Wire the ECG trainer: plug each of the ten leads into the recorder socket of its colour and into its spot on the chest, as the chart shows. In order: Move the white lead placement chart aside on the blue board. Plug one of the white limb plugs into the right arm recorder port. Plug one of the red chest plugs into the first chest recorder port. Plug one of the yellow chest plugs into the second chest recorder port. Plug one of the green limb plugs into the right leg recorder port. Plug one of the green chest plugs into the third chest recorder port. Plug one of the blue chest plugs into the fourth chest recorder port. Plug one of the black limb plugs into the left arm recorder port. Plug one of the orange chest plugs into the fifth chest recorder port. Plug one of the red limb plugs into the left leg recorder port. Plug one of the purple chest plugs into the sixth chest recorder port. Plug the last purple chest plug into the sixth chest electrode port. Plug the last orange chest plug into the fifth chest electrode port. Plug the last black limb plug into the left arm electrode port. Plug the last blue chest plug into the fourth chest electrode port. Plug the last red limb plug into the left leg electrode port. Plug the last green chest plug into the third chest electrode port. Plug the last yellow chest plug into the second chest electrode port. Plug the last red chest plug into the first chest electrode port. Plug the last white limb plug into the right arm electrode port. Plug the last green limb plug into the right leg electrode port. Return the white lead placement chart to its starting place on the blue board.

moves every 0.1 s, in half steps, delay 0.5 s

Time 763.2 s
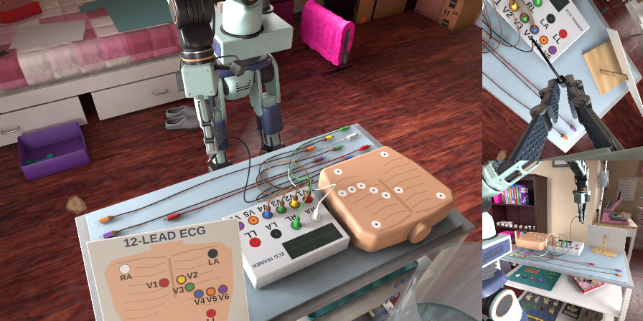C544 R486640407514596476497476403013e449557507

R551594464512508470500
R549596465511508472500
R547600471509506480500
R541596477504506487500
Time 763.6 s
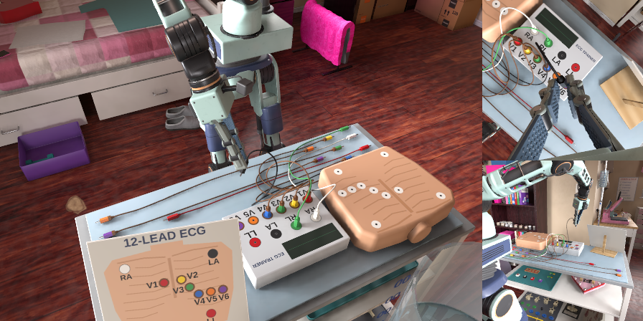C544 R501650403539590482485487402013e446569499

R532580485501504492500
R521560492
R511532497
hold
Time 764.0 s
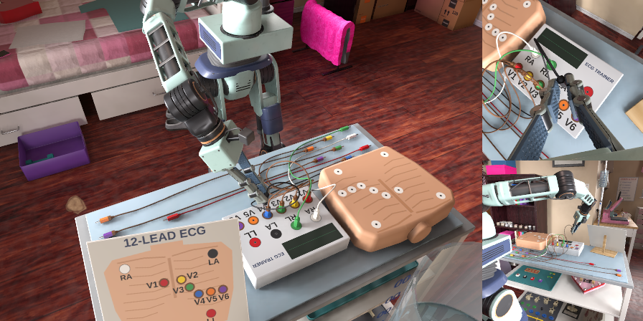C544 R512671395557582488478501403013e449592488

hold
hold
R498508499503500499500
R496514499
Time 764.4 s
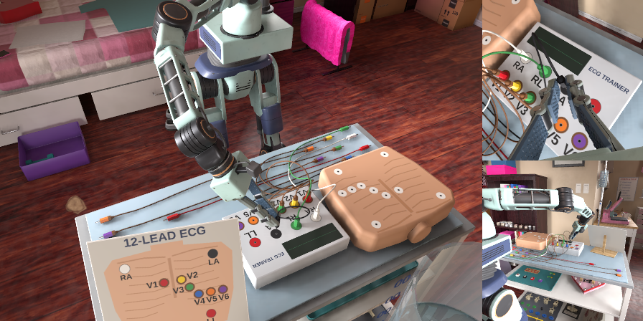C544 R519687392561579488476504403013e454607483

R498516499
R500512500
R500510500
R500510500
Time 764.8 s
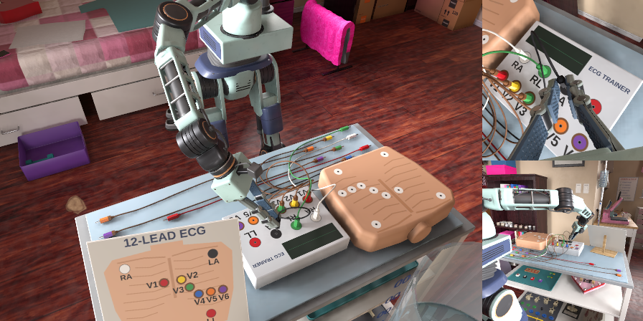C544 R519687392560579488476503403013e455607483

R500512500
R502510501
R500508500
hold
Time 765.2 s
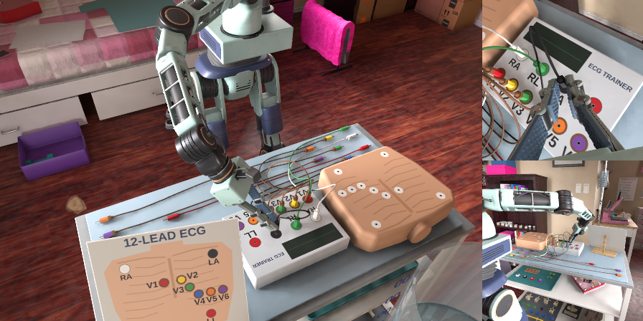C544 R519690392561578488476504403013e455610482

hold
hold
R502514501
R500522500
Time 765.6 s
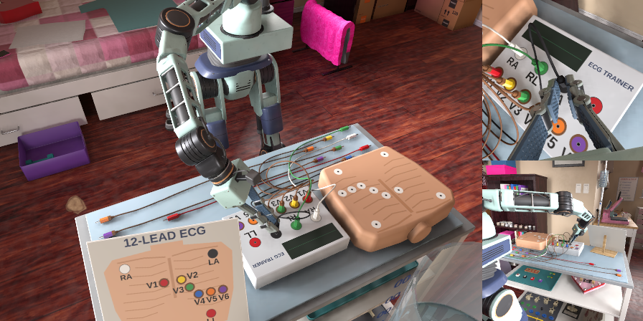C544 R519692392561578488476504403013e456611482

R500528500
R500530500
R500534500
R499536502
hold
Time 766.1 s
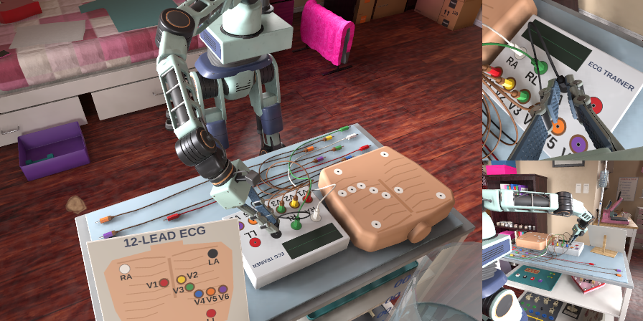C544 R519693392561578488476504403013e456611482

hold
R500520500
R502510501
R502504501
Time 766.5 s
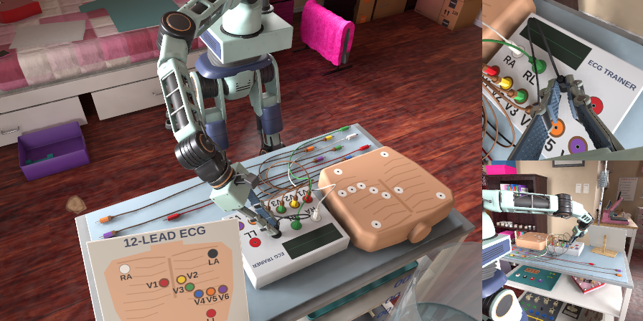C544 R519695392562577488476504403013e456613482

R502498501
R502496501
hold
hold
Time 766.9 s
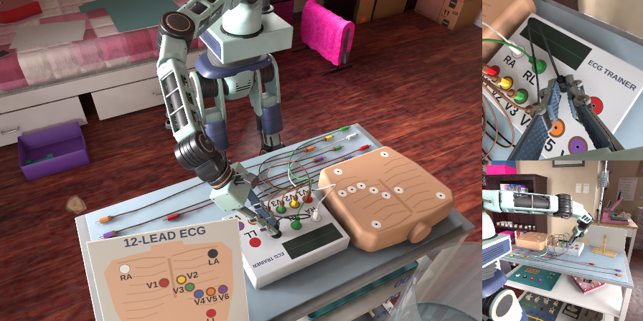C544 R519695392562577488476504403013e456614482

R502496501501500498510
R502496501501500498508
hold
R498502499
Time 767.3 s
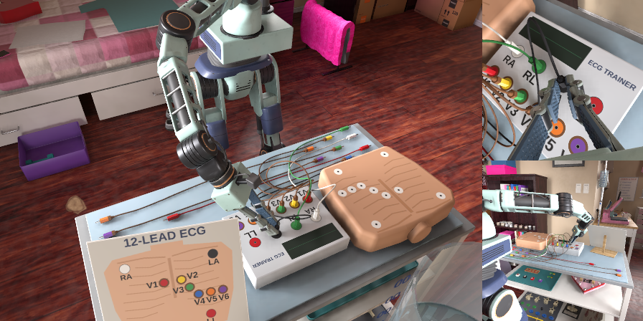C544 R519694392561579488476504403013e456612482

hold
hold
hold
R491474503
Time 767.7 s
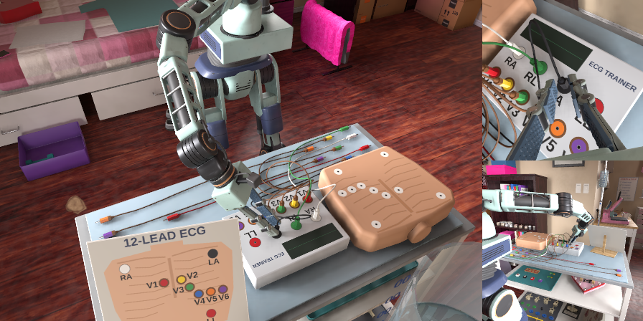C544 R519694392561578488476504403021e456612482

R480446504501500503500
R464422508498498506500
R453418510496496511500
R439434512495494522500
R436462517492492531500
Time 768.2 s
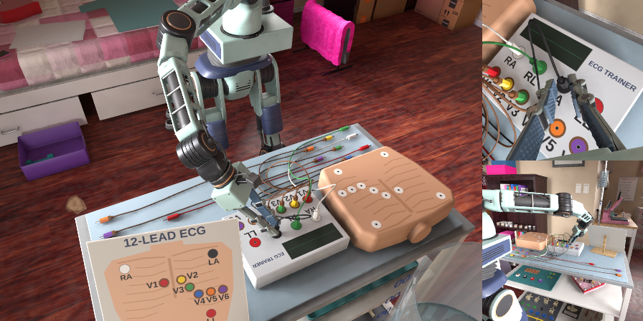C544 R519694392561578488476505403021e456612482

R438484518491490535500
R438494516491490535500
R441500515490490537500
R441500515490490537500
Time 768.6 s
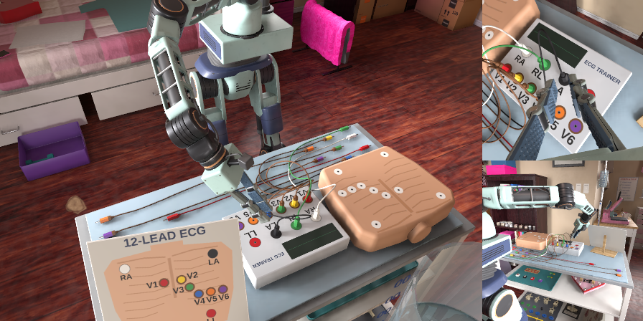C544 R512679394558581488477502403021e451601485

R441500515491490535500e503452518
R441502515491492535500e505456516
R438504516493490536500
R438502518493490536500
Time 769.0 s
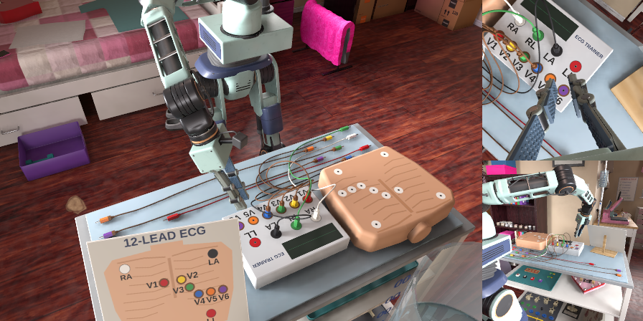C544 R498674397537592485484491402021e449586489

R438506518495490536500
R436508517495490536500
R436510517497490537500
R433510521499490537500
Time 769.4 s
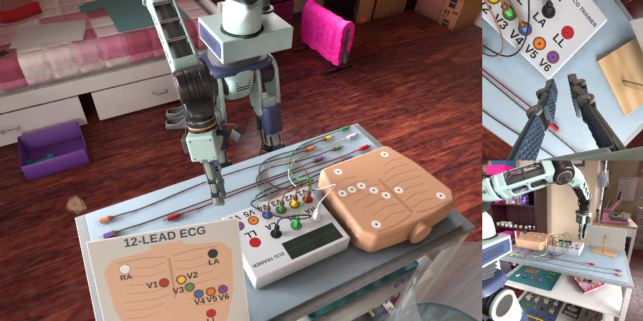C544 R485675400513597480495480402021e450575493

R433512521499490537500
R432516523499490535500
R431518524501490536500
R430520524503490537500
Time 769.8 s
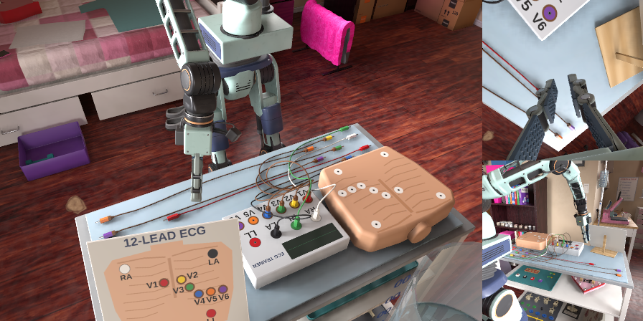C544 R471676404489596475508476403021e454567495

R430520522503490537500e516512484
R427522525503492537500
R427526525503492537500
R428530523503490537500
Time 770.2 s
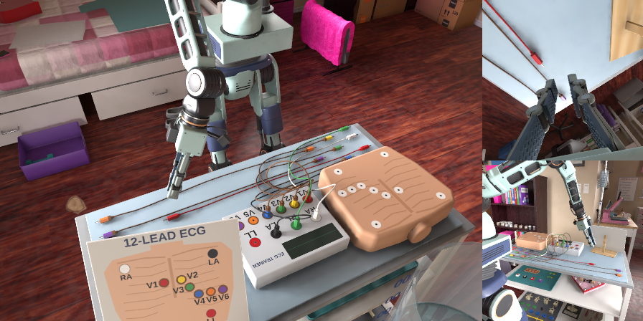C544 R456679409465589472522479405021e459562495

R430550516504492533500
R438568510502494526500
R455570503501496515500
R477556499
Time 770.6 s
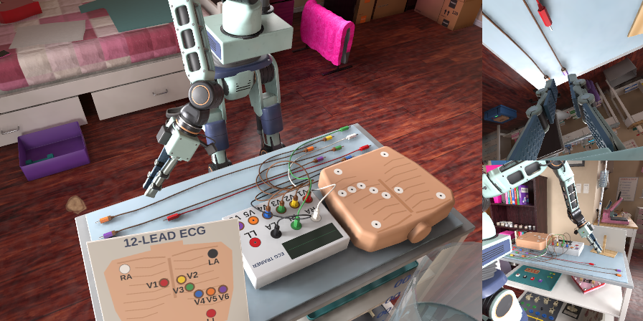C544 R440683414445578470534488407021e463563492

R492530498
R498510499
hold
R499500502500500500500
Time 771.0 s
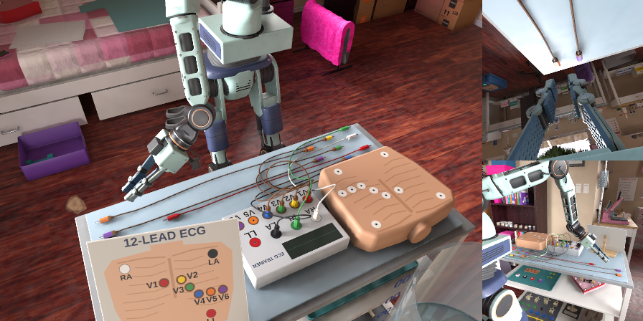C544 R425694418430563468542500409021e464574485

R496502499
R481506494
R462514486
R447522481
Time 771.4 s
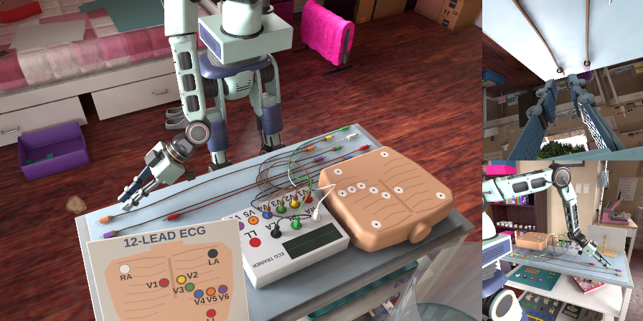C544 R422701417428562467542501409021e463581483

R446530479498498499500
R462532486
R483530495
R495520496
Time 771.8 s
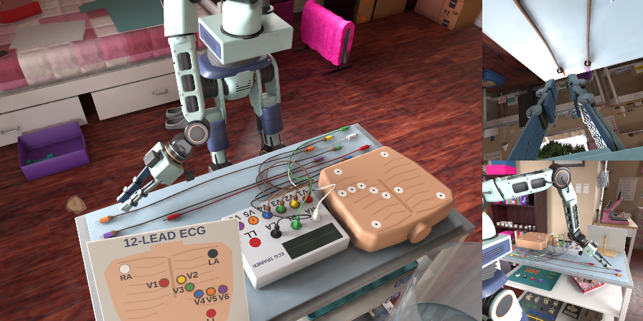C544 R420702417428562467542501409021e462582483

hold
hold
R502500501500500500479
hold
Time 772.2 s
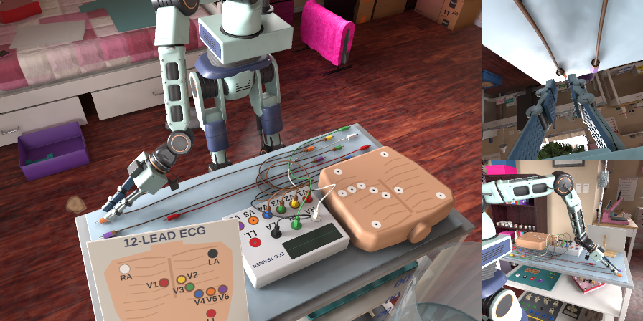C544 R410708413429562467542500409021e459590483

hold
hold
hold
hold
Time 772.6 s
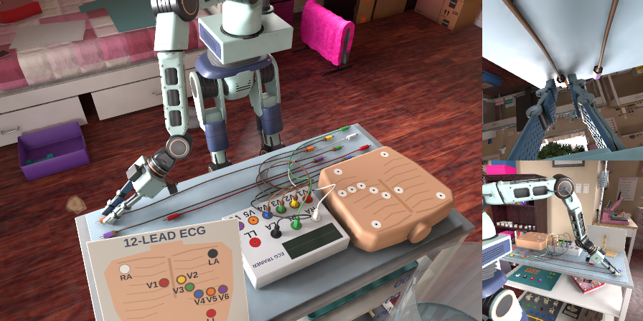C544 R409710413429561466543500410021e458592482

hold
hold
R503474503502500494500
R507444504502502486500e484438524
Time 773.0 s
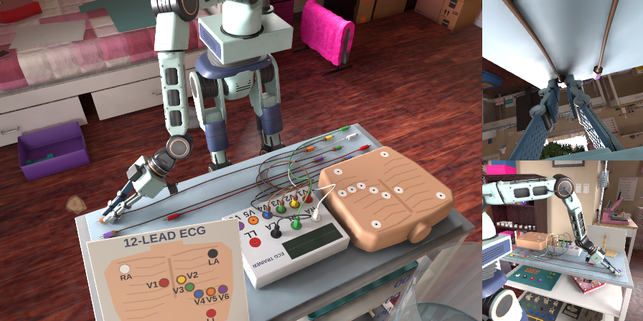C544 R409710413429561466543500410013e458592482

R515416505504506480500e482414536
R526406504504508474500
R544408501504508468500
R563416499505508466500
R581434496503506463500
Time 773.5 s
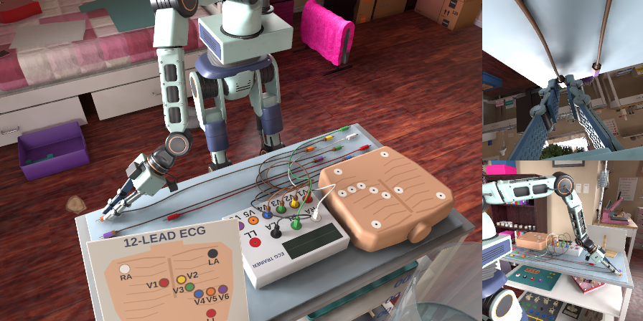C544 R410707413430563467543499410013e458590483

R595448492501506463500
R597454491501506463500
R600454490501506463500e481482527
R599456492502506461500
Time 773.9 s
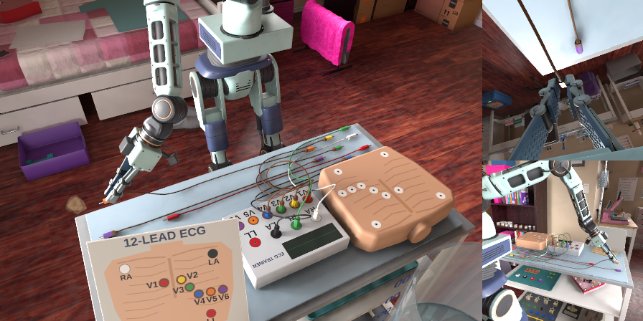C544 R417687414443577472537493407013e455571492

R599458493502508461500
R601458492500508460500
R602458490501506463500
R595464490501506463500
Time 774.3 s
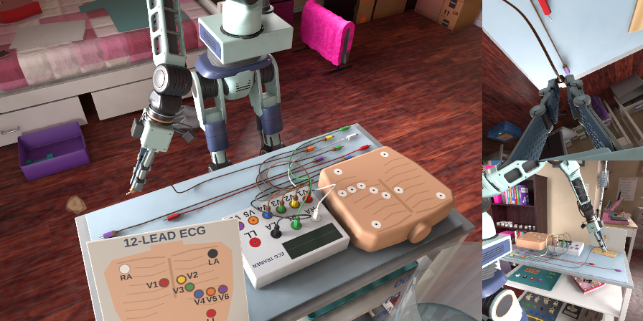C544 R437676412464590475530485406013e454560499

R589474490504506461500
R583484489506508462500
R577492489508508463500
R571504489510506463500
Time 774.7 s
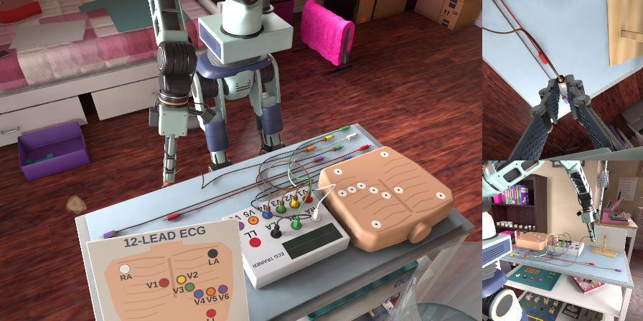C544 R459666411489597476520479404013e451558503

R561512488511506464500
R553524485513506464500
R547536485515506467500e480592471
R542546486515506467500e482606469
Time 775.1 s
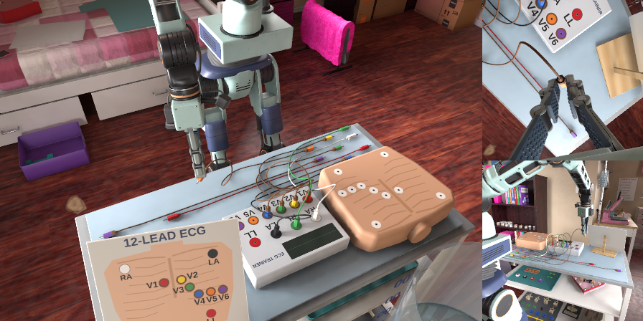C544 R478661408514597480509478403013e448561503

R540556487515506467500e490612472
R543572489513506471500e503612470
R545584489512504476500e517600472
R536574492506502487500e519568479
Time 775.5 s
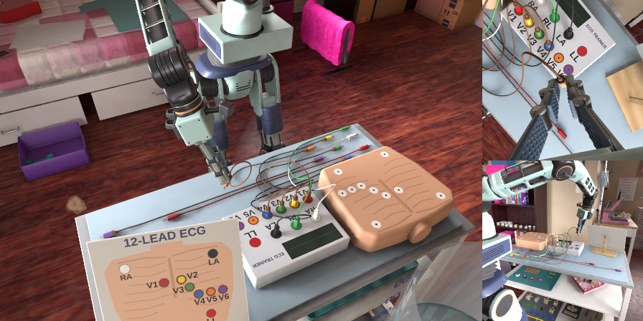C544 R491664406539591488500487401013e445574498

R524556497e512540489
R511530499
hold
hold
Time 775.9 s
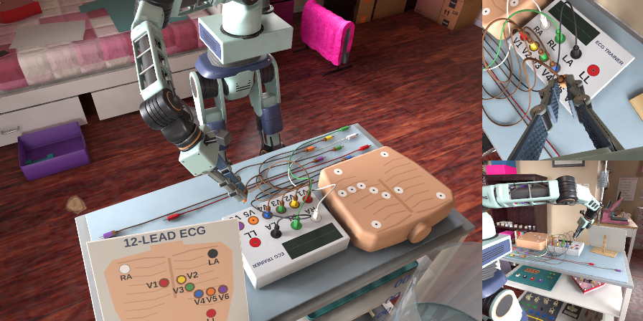C544 R500678403558581496494499400013e443597491

hold
R499506497503500499500
R499514497503500497500
R501516498
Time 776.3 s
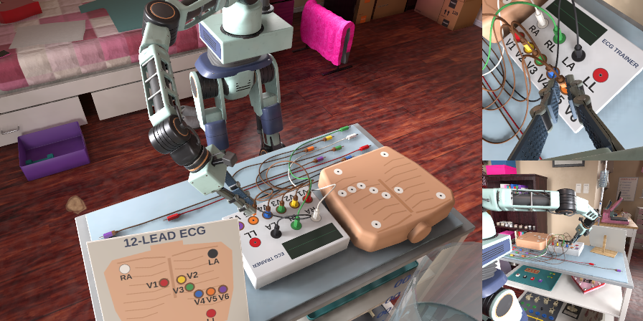C544 R505688402561579497494501400013e446608488

R498512499
R498510499
R500510500
R500510500
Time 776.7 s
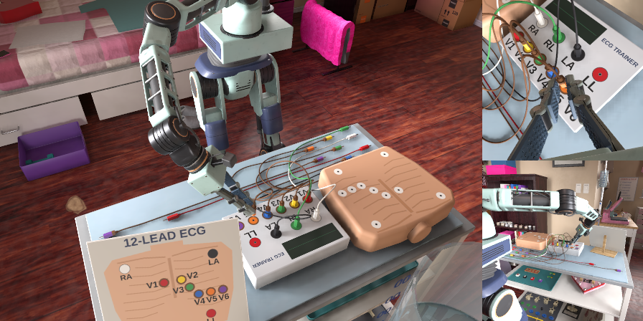C544 R504688402562579498494502400013e447609488

R500510500
hold
hold
R501514498
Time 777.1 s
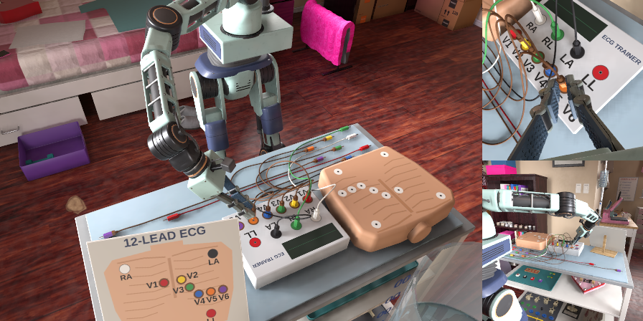C544 R504691402562578498494502400013e448611487

R500522500
R500528500
R500530500
R500532500
